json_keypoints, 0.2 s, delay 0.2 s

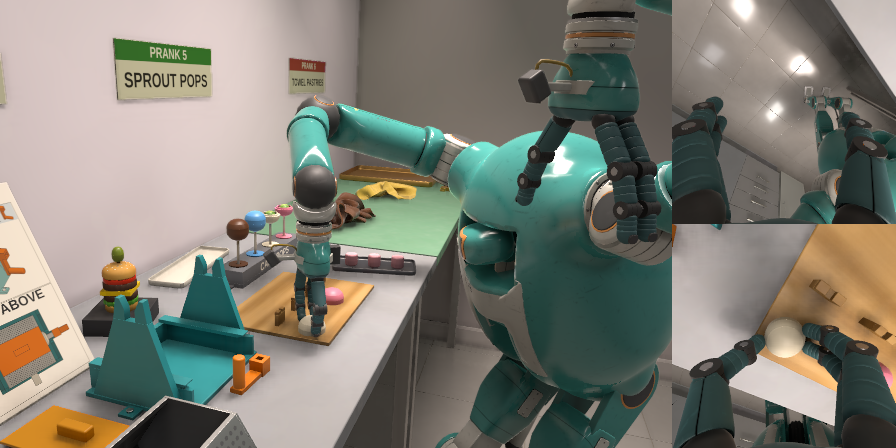R 481 -18 878, 0 0 -100, -8 -100 0, 40, tips 0 -29 145, 12 28 146, -12 28 146. L 345 398 1166, 0 0 -100, 0 -100 0, 126, tips 0 75 145, 12 -74 147, -12 -74 147. Base. Camera 758 812 1283, -35 -90 -26, -94 35 3
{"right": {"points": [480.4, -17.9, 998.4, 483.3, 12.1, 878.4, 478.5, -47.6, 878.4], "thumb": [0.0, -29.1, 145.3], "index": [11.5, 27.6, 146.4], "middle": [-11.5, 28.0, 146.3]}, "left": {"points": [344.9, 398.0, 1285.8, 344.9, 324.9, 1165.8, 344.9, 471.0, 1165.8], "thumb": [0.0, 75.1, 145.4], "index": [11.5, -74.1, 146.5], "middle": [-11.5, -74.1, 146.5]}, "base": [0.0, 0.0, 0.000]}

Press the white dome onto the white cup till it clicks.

{"right": {"points": [479.6, -20.0, 1003.9, 481.9, 1.6, 883.9, 478.4, -41.3, 883.9], "thumb": [0.0, -17.6, 142.4], "index": [11.5, 20.0, 144.2], "middle": [-11.5, 18.6, 144.3]}, "left": {"points": [345.0, 398.0, 1285.8, 345.0, 324.9, 1165.8, 345.0, 471.0, 1165.8]}, "base": [-0.1, -0.1, 0.000]}
